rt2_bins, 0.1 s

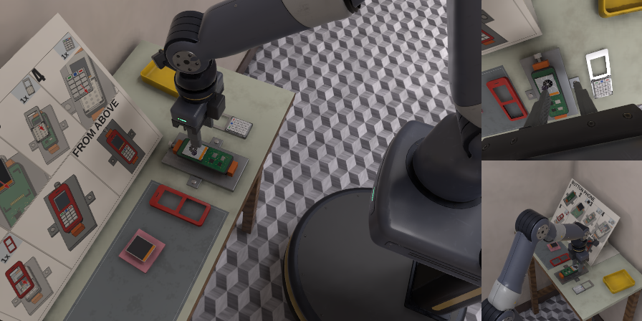R 529 137 68, -1 0 -100, -1 -100 0, 40. Base. Camera 305 514 698, 18 -47 -86, -92 -39 3

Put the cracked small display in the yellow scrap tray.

0 129 134 126 128 128 128 161 128 128 128
